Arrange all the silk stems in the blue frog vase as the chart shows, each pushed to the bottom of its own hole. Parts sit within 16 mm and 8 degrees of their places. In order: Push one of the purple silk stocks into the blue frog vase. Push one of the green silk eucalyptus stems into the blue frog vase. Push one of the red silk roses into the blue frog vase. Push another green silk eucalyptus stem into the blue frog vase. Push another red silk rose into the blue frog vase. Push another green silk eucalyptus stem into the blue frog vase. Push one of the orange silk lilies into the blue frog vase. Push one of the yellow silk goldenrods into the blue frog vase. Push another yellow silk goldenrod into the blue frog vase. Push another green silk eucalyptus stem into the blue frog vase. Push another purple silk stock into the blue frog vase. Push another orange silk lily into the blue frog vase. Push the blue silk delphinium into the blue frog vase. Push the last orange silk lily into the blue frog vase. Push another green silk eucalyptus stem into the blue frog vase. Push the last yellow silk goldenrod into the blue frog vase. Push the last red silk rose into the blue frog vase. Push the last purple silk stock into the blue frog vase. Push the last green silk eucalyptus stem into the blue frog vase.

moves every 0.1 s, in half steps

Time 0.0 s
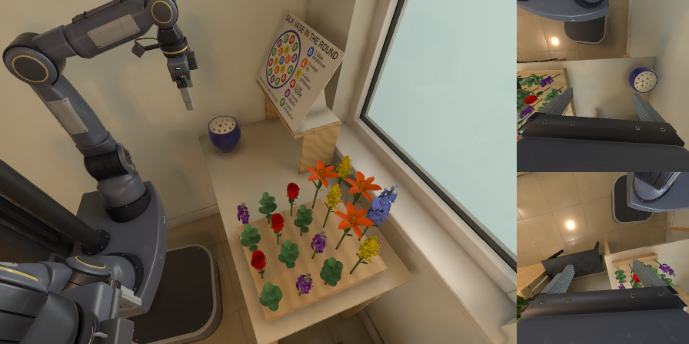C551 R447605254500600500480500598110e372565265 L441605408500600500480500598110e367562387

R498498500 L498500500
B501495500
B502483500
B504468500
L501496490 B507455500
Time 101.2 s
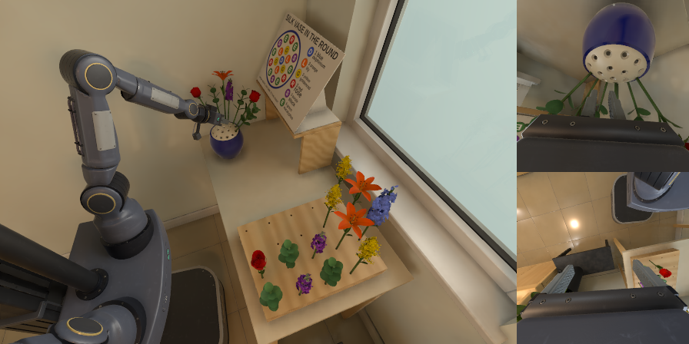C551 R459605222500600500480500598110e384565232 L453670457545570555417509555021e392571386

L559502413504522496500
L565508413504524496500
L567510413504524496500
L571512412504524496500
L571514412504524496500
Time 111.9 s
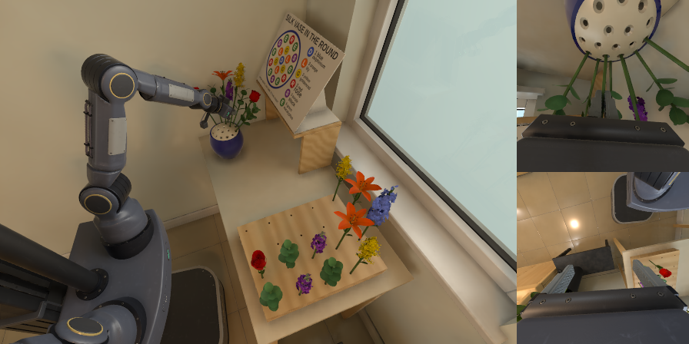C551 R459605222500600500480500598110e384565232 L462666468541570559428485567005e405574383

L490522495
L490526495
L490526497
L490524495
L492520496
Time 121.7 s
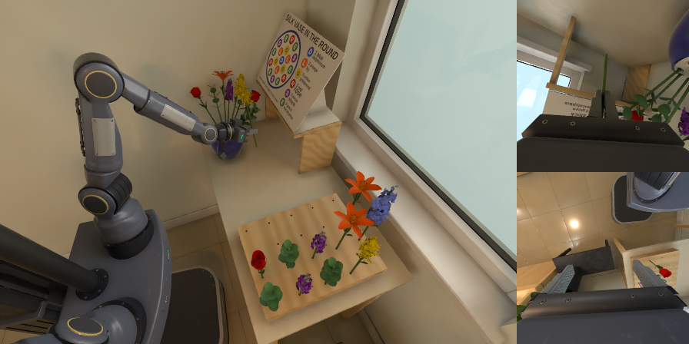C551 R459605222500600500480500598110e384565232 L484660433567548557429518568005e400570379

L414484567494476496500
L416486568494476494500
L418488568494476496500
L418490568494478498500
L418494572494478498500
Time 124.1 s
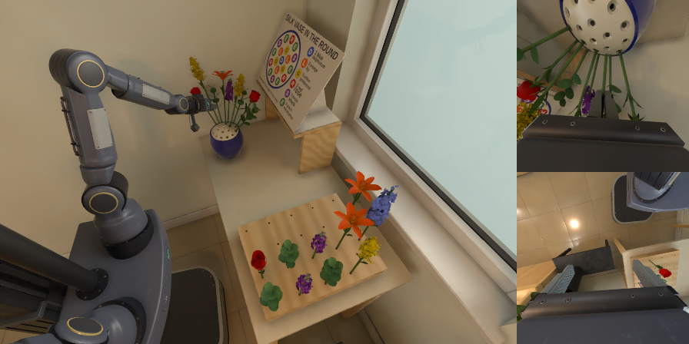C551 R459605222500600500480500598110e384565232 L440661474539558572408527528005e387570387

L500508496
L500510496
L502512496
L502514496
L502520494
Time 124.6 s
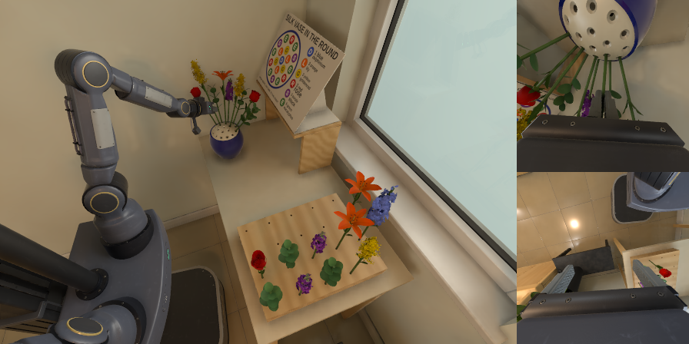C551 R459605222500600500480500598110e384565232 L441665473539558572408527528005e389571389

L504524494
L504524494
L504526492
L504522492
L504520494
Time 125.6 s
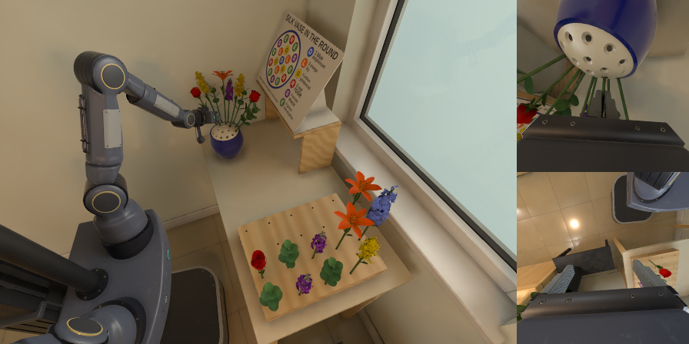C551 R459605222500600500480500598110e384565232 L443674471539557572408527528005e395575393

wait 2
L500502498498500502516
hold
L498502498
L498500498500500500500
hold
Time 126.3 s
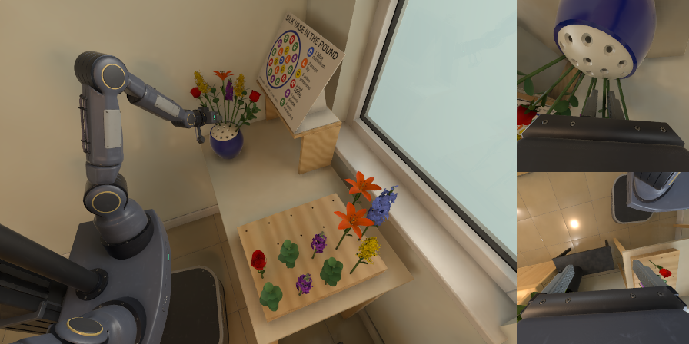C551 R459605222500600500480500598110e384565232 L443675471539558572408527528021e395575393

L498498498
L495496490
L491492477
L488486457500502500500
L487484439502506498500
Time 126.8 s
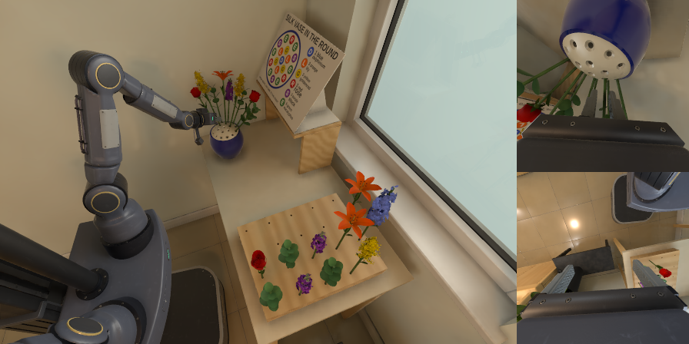C551 R459605222500600500480500598110e384565232 L441673466539558571408527529021e393573390

L502488420506514498500
L521496407510522497500
L535502402510530495500
L541508404510534497500
L545510408510536497500
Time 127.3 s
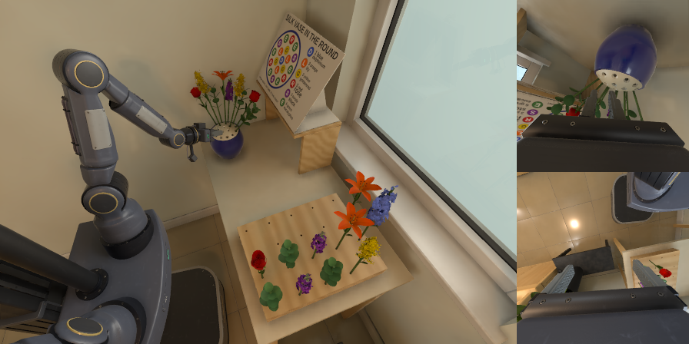C551 R459605222500600500480500598110e384565232 L447673442556551565417526550021e388571387

L549512410510538495500
L547512416510538493500
L544512420508536494500
L544512422508536496500
L544512422508538496500
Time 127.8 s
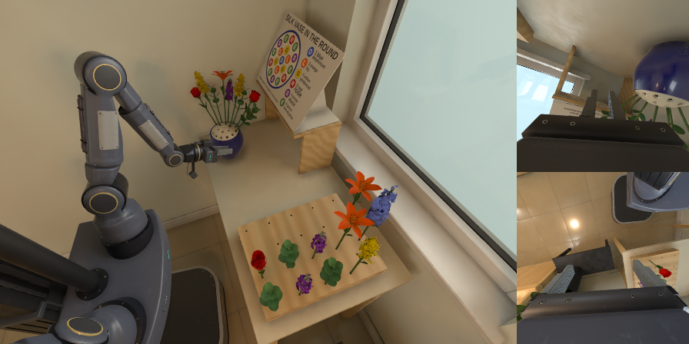C551 R459605222500600500480500598110e384565232 L460676419577543546441523577021e398574390

L542512424506538494500
L540514424506538494500
L538514426506536496500
L538512426504538498500
L536510426504538498500
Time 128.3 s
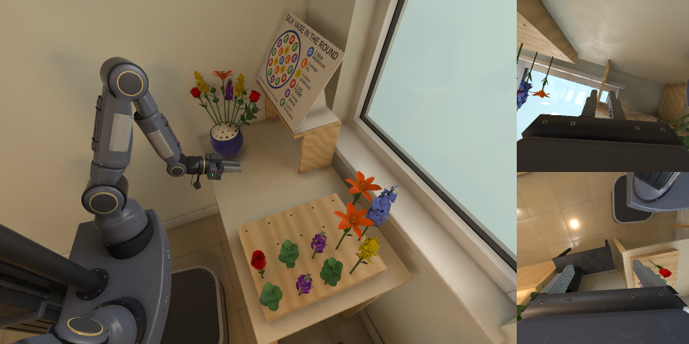C551 R459605222500600500480500598110e384565232 L472680398590538519472520594021e408580393

L534510426506538498500
L534512426506538498500
L534512426504538498500
L532510428504536500500
L532510426506538500500
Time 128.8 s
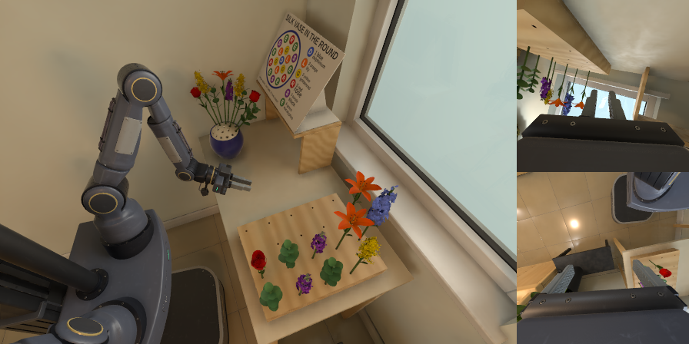C551 R459605222500600500480500598110e384565232 L481683378592537488507515599021e416584393

L532512424506538500500
L532510424506536500500
L532510424508536500500
L532512420508538500500e533510476
L532512418508536502500
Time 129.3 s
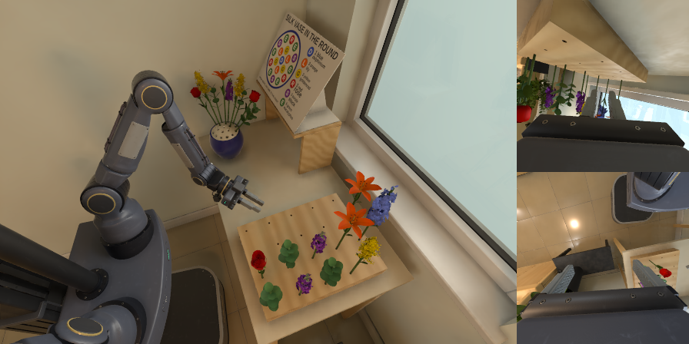C551 R459605222500600500480500598110e384565232 L491687357582539459541509591021e424588388

L533512416508536502500
L535514412510536503500
L535516412510536503500
L535514408510534503500
L531514416510530503500
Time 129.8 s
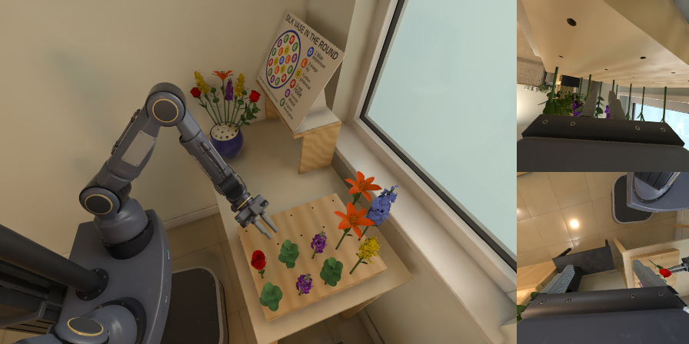C551 R459605222500600500480500598110e384565232 L501691332564546438568503573021e434593381

L526512429508524500500
L519510445506518500500
L512506463504512500500
L507502478502506500500
L503500490
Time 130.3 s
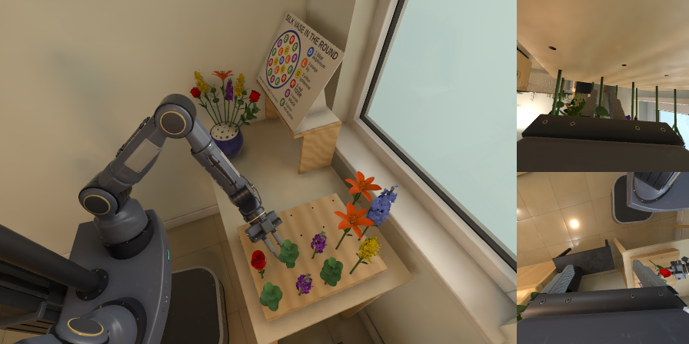C551 R459605222500600500480500598110e384565232 L506694319554550432579500562021e439596374

hold
L498498502500500500500
hold
hold
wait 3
L496500502
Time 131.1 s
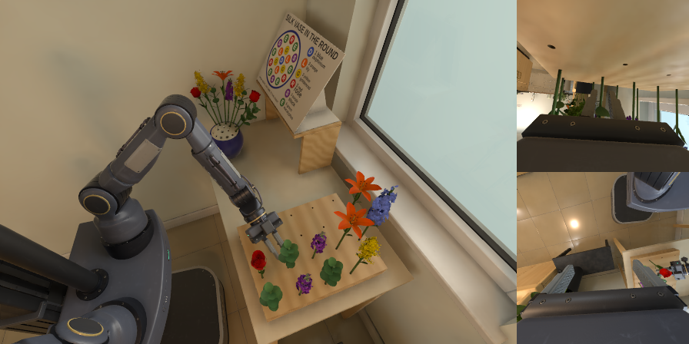C551 R459605222500600500480500598110e384565232 L506694319553550432579500561021e440596374

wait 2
L498498500
hold
L500500498
L504504494
L509510484e513510483
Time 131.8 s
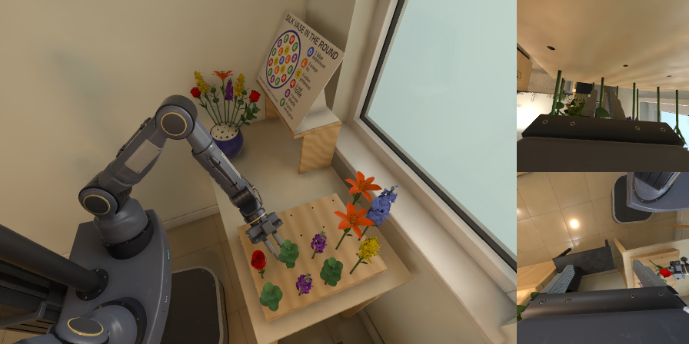C551 R459605222500600500480500598110e384565232 L507695318553550432579500561021e440597374

L517514475
L520514471
L519508475
L513504479500500500479
L509500486
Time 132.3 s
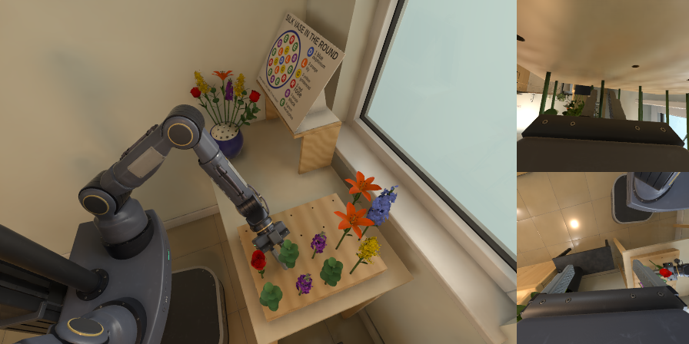C551 R459605222500600500480500598110e384565232 L512698311553550431579500561021e444601369

L504500492
hold
hold
hold
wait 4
L498494502
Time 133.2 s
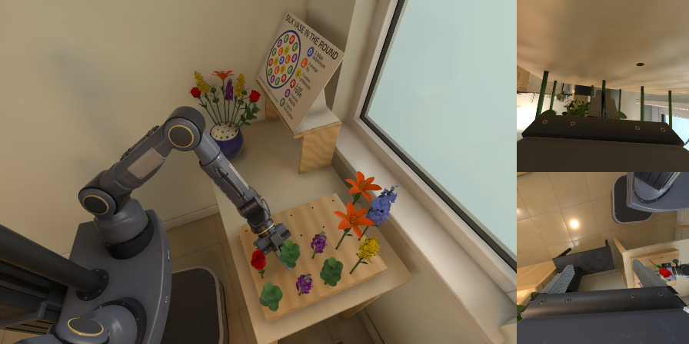C551 R459605222500600500480500598110e384565232 L513698310553550431579500561005e445601368

L498484502
L498466500
L498446500
L498436500
L498442500
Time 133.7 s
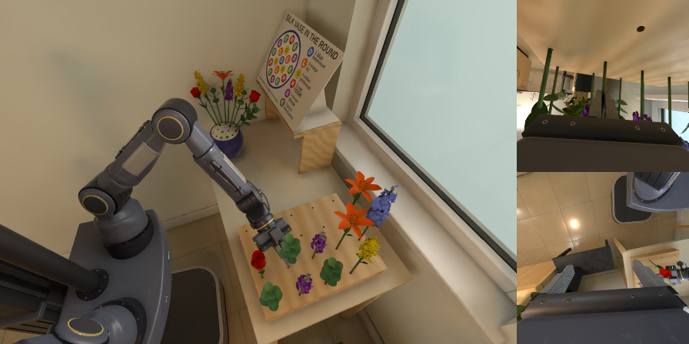C551 R459605222500600500480500598110e384565232 L512688310553550432579500561005e440594369

L496448506500498500500
L491458518498494500500
L482466535494486500500
L471472555492476498500
L462476570490470497500
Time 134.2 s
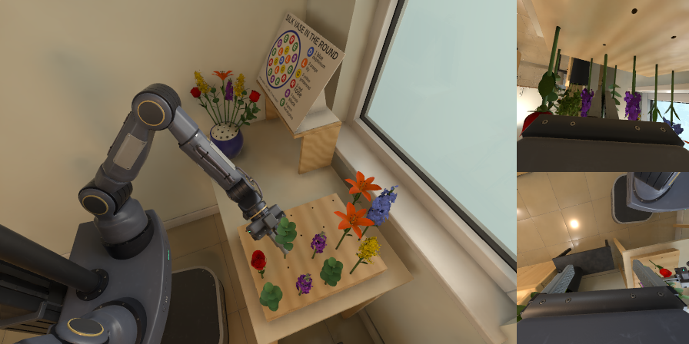C551 R459605222500600500480500598110e384565232 L509677318561547436572502570005e430586373

L458480578490468497500e457470518
L458484582490468497500e457472514
L458486582488466497500e459476516
L455488584488466497500e461480518
L455488584490466497500
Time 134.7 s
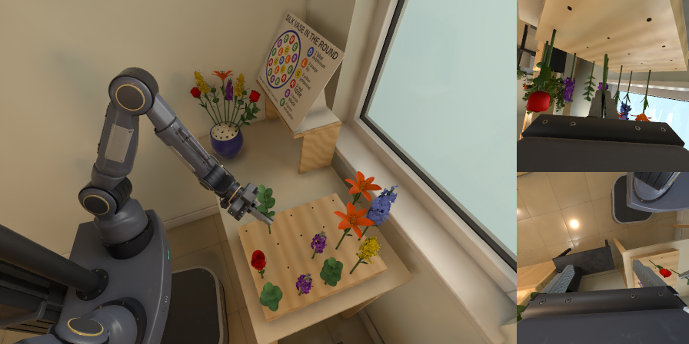C551 R459605222500600500480500598110e384565232 L498673340579540454547509588005e418579378

L456490582490466497500
L453490584488466497500
L453490584488466497500
L456490582488466497500
L454490582488466499500
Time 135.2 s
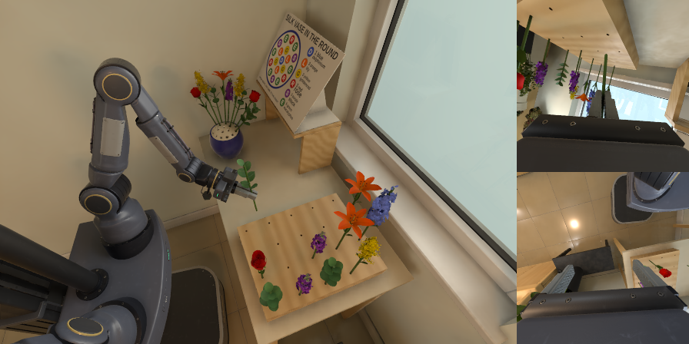C551 R459605222500600500480500598110e384565232 L485670363591535478517518597005e408576383

L452492582490466499500
L451492584490466497500
L451492584488466497500
L451490584488464497500
L452490582490464497500
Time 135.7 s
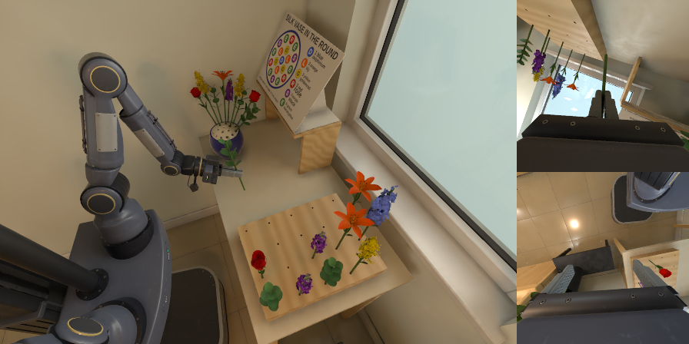C551 R459605222500600500480500598110e384565232 L473668386595532505485529595005e398573387

L450492581490466497500
L450492581490466497500
L450492581490466497500
L449492583488464497500
L450492581488464499500
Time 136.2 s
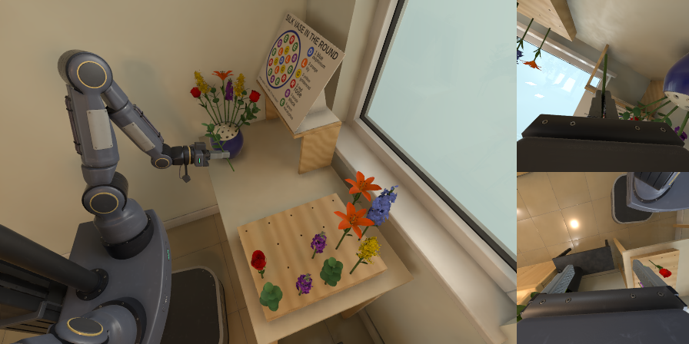C551 R459605222500600500480500598110e384565232 L459666408589532531457539582005e388571388

L448492581488466499500
L448494579490466497500
L448494581490464497500
L450492581490464497500
L448492579488466499500
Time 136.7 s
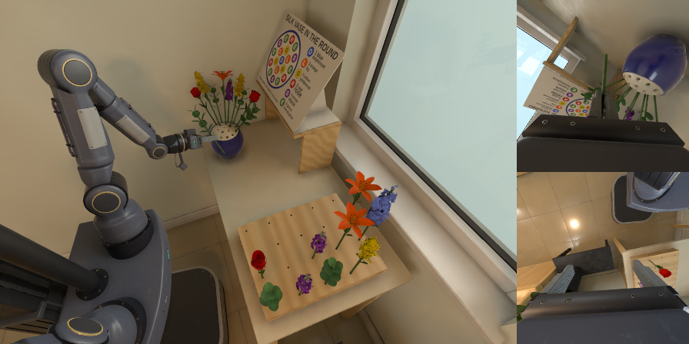C551 R459605222500600500480500598110e384565232 L446664430576535555435547559005e380569386

L446494579488466499500
L448494579490466497500
L450496577490466497500
L450498577488464499500
L452500578488466499500
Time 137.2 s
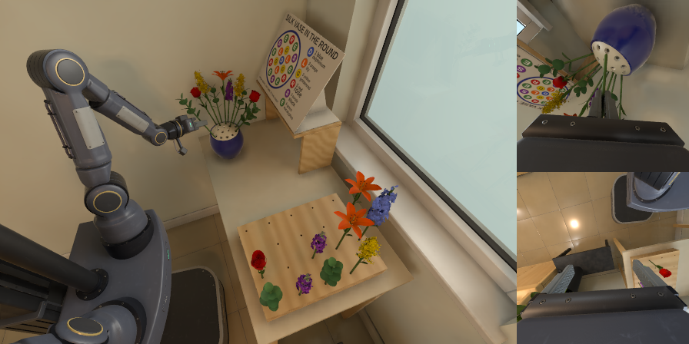C551 R459605222500600500480500598110e384565232 L432663452555541572421553530005e376569385

L456500574490468497500
L465504564492474498500
L475510555494478500500
L488512539496486500500
L499510524498494500500
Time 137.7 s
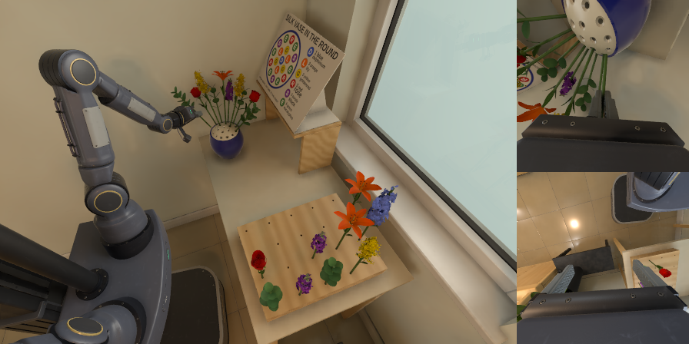C551 R459605222500600500480500598110e384565232 L424665468539546580417556508005e382570388

L501506512e522504507
hold
hold
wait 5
L500498498
hold
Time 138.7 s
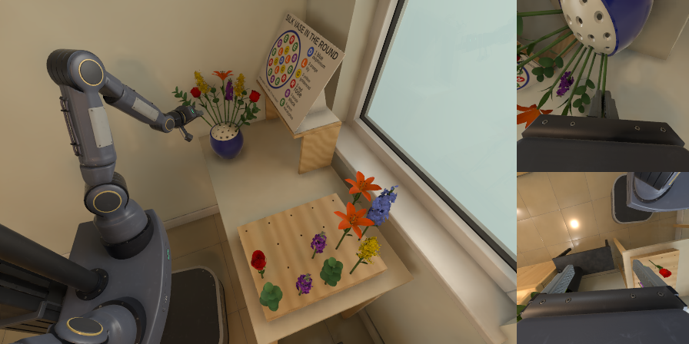C551 R459605222500600500480500598110e384565232 L424666470538546580417556507005e384571389

L498500498500498500500
hold
L500500500
L500504500
L502508498
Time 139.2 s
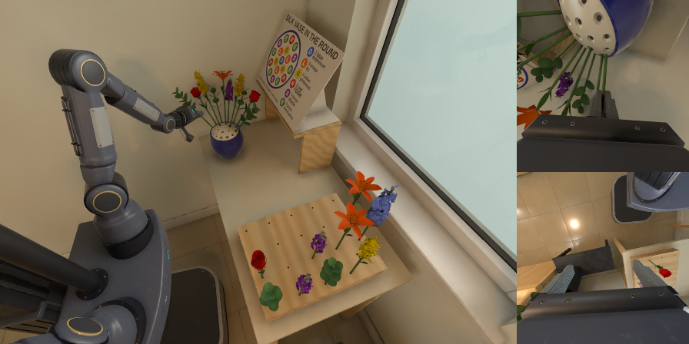C551 R459605222500600500480500598110e384565232 L425667470537547580417556506005e385571389

L504508498
L506508498
L506510496
L508514496
L512518497
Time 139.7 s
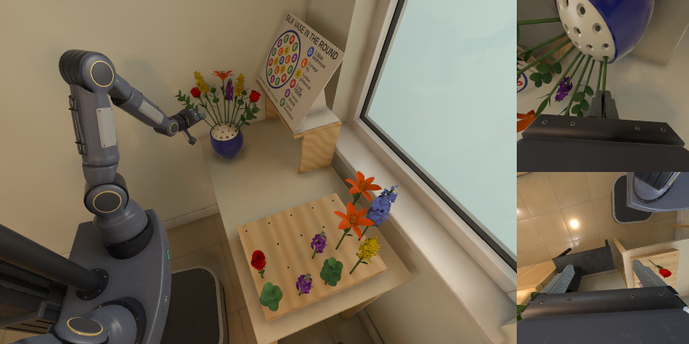C551 R459605222500600500480500598110e384565232 L427671469538547580417556506005e389573391

L514522497
L514522495
L512520495
L512518497
L510516497
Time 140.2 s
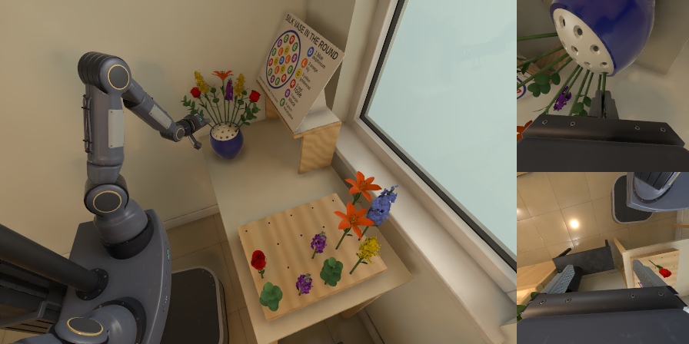C551 R459605222500600500480500598110e384565232 L431677469537547580417556506005e396577395

L508512498
L504508498
L502504498
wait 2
L500502498500500500516
L500500498
hold
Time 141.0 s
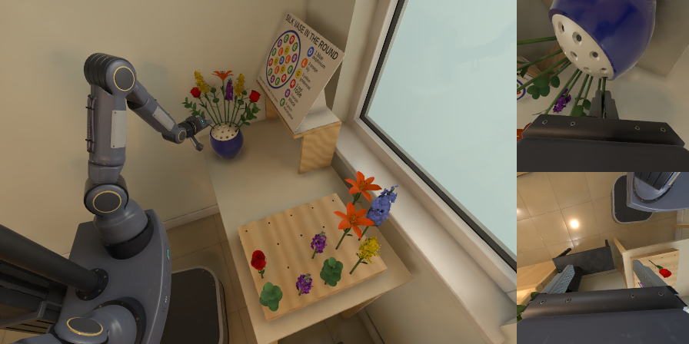C551 R459605222500600500480500598110e384565232 L432678468537546581417556506005e399578396

hold
hold
L498498498
L495496490
L493494478
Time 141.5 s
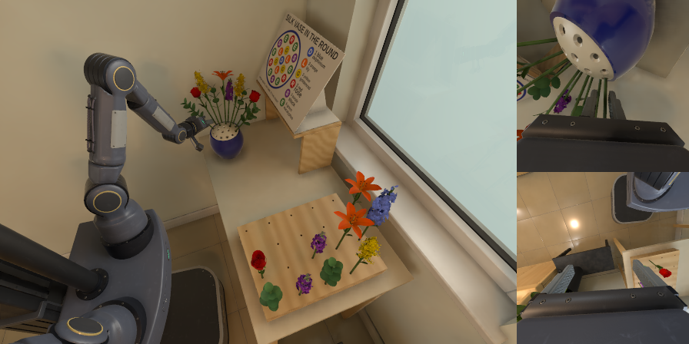C551 R459605222500600500480500598110e384565232 L432678467537546580417556506021e398578395

L492490460500502500500
L495488442500506502500
L510488422502512504500
L529492411506520504500
L545498408508528504500
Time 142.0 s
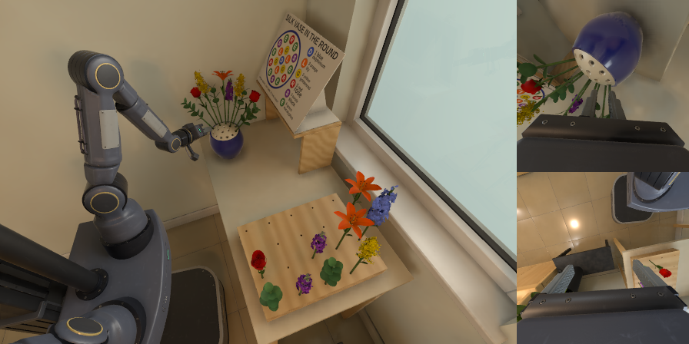C551 R459605222500600500480500598110e384565232 L434676450544546578417554515021e394573390

L555502413508530506500
L563504413508534506500
L565506415508534506500
L565508417508536506500
L562508421508536506500
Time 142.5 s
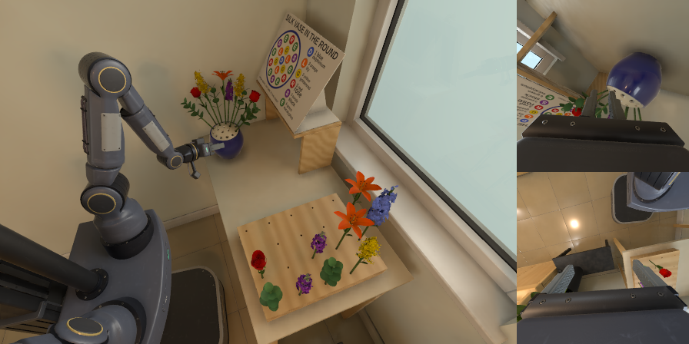C551 R459605222500600500480500598110e384565232 L451677427563544564423546544021e401574388

L564508423508534506500
L564508421508534506500
L564508419508534504500
L562510419508534504500
L560510421510534505500
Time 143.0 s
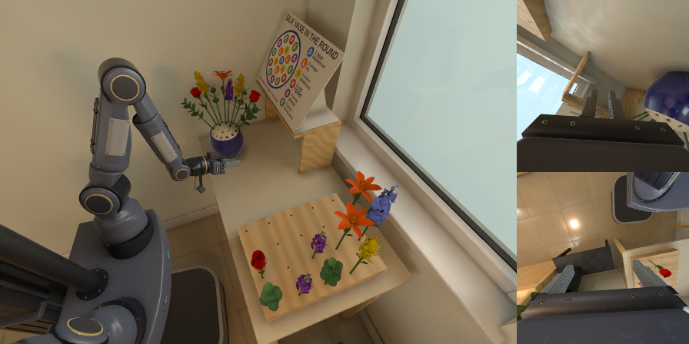C551 R459605222500600500480500598110e384565232 L468680405578544545439538569021e411577384

L560510419510536505500e542510472
L561512417510536505500e540510468
L559512415510534505500e536512470
L557510415510534505500e534512472
L557510415510534505500e534512472
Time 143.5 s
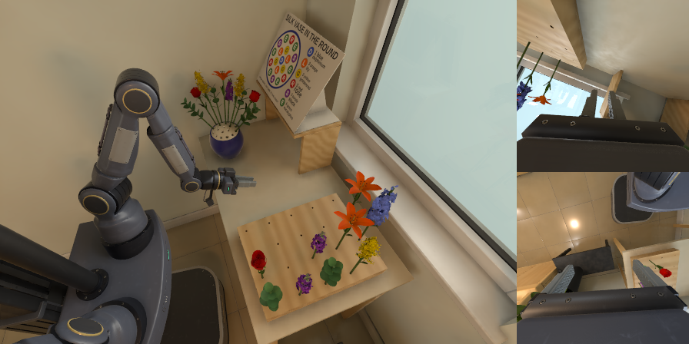C551 R459605222500600500480500598110e384565232 L485683383587544522463528589021e422580376

L559512413512534505500e534514470
L559514411512534503500e532516468
L557514413512532503500
L557514411512534503500
L557512411512534503500
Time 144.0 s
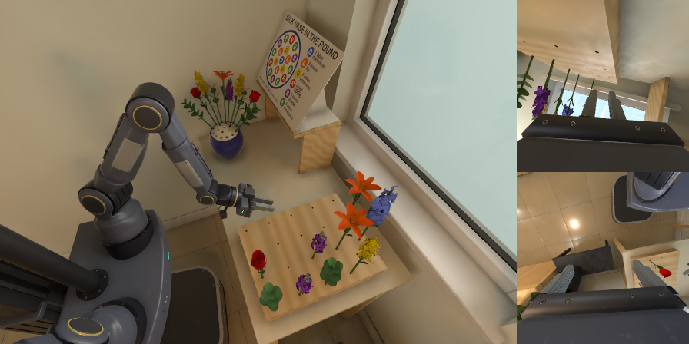C551 R459605222500600500480500598110e384565232 L502687358589546499493516598021e431585367

L555512413512532503500
L555514413512530501500
L555516413512530501500
L552514419510528503500
L546512426508524500500
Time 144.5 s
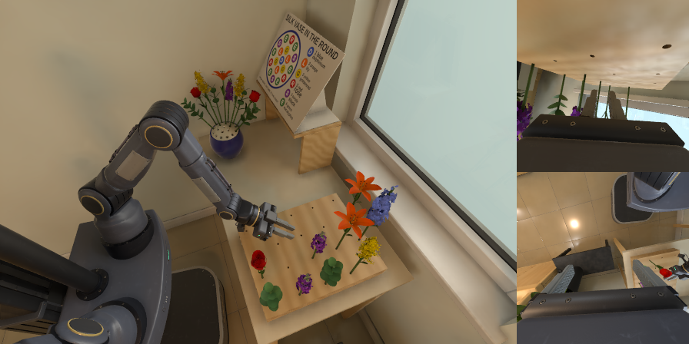C551 R459605222500600500480500598110e384565232 L518692334585549479521505598021e439591358

L535510442508518500500
L527508453506514500500
L516502471504510500500
L509502484502506500500
L502500492
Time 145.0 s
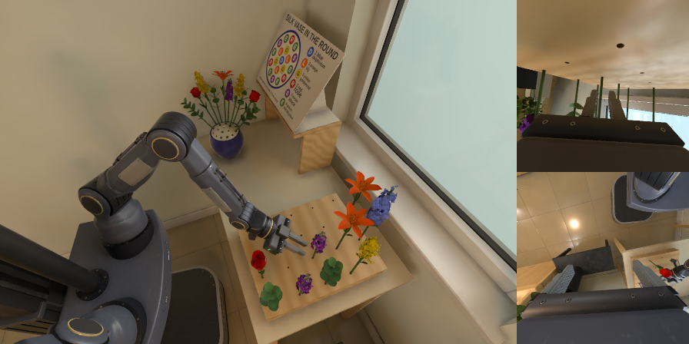C551 R459605221500600500480500598110e384565232 L525694323582550472533500594021e442595354

hold
hold
hold
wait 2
L498498504
hold
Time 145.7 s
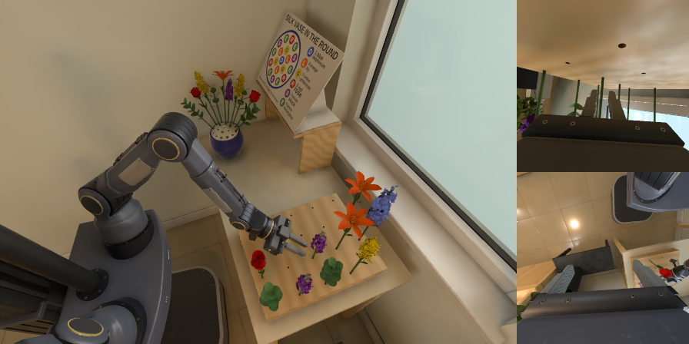C551 R459605221500600500480500598110e384565232 L525694323582550472533500594021e443595354

hold
hold
L502504498
L510508497
L522512493
L531512490500500498500
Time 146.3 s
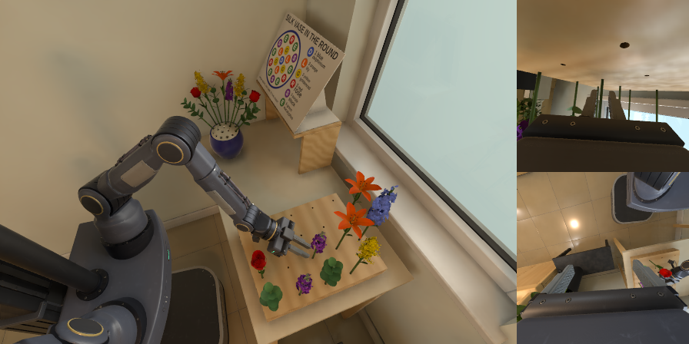C551 R459605222500600500480500598110e384565232 L529696322582550471533500594021e444598353

L531512488
L527506489500500500479
L518502493
L510500497
hold
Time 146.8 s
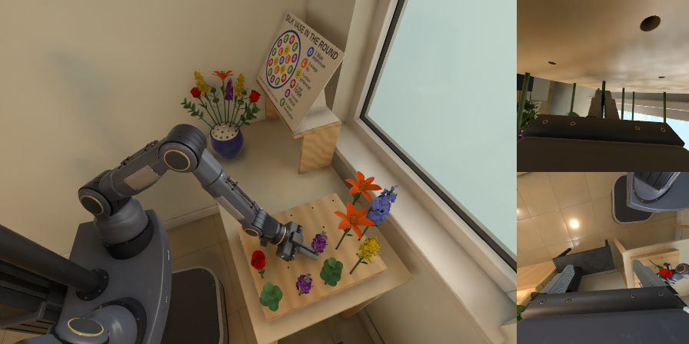C551 R459605221500600500480500598110e384565232 L534698319582550471533500594005e447602351

hold
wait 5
L500496502
L500486502
L500474502
L500454502
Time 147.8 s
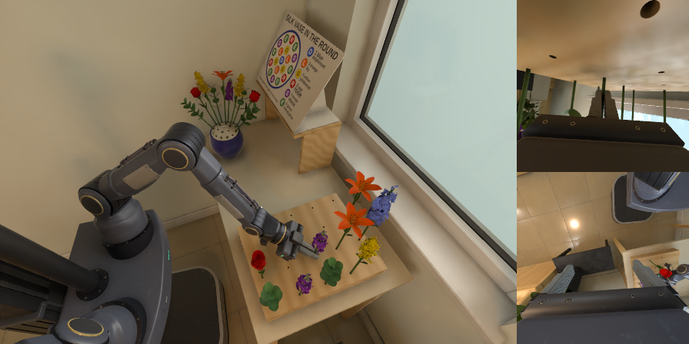C551 R459605221500600500480500598110e384565232 L534696319581551471533500594005e446601352

L500440502
L500438502
L498448504
L491464512502498498500
L485476523502496498500
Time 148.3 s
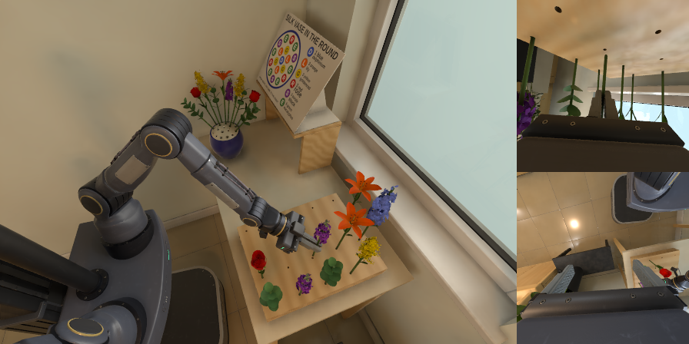C551 R459605222500600500480500598110e384565232 L534683320582550472532499595005e440592353

L474480545506490498500e475470489
L460482566508486500500e467464484
L453482584510482501500e462464490
L449486595512478501500e464466494
L449488599512478501500e466470494
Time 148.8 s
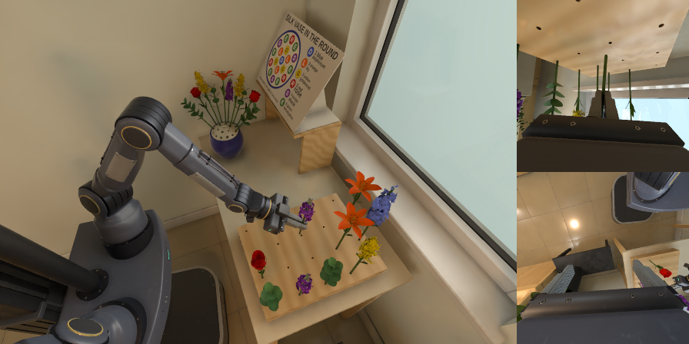C551 R459605222500600500480500598110e384565232 L524678339585552488519492598005e431582352

L446490601512478501500e468474494
L446492603514476503500e470478496
L448492605514476503500e474482497
L452492604514476503500e478486497
L450492605514474505500e480488497
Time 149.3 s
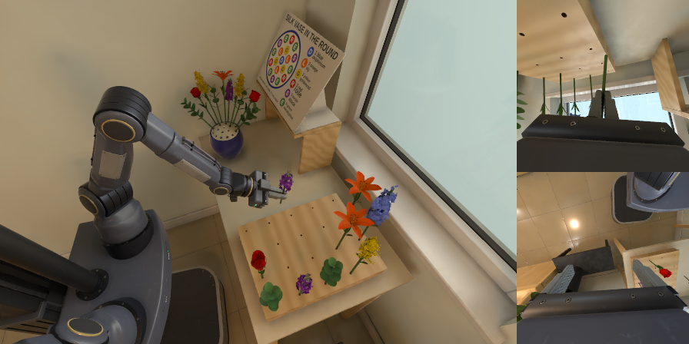C551 R459605222500600500480500598110e384565232 L510676367584553512498480598005e423577352

L450490605514474505500e484488495
L450492603514476505500
L450492605514476505500
L448490605514474507500
L448488603514474507500
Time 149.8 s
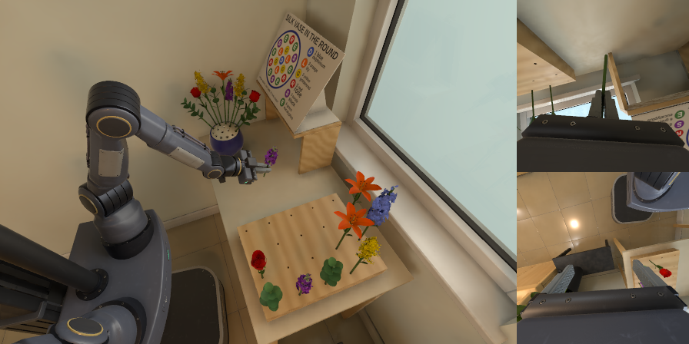C551 R459605222500600500480500598110e384565232 L497674395575554538477468592005e419574352

L446488603514474507500
L446488601514474507500
L446486601514474507500
L446486601514474507500
L444486601514476507500
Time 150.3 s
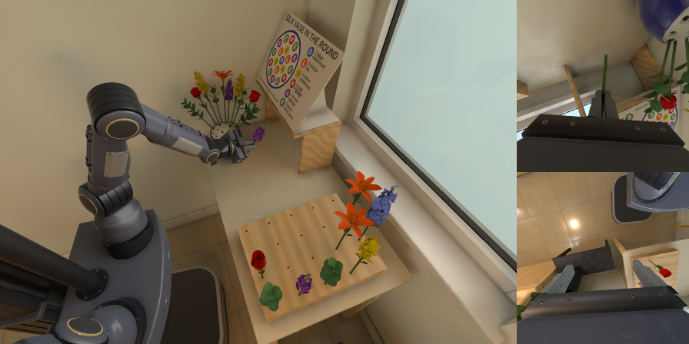C551 R459605222500600500480500598110e384565232 L483670424560553561459455579005e421575352

L447484591512478505500
L451484584510480505500
L460488568508484504500
L469492552508488504500
L480494535506492502500
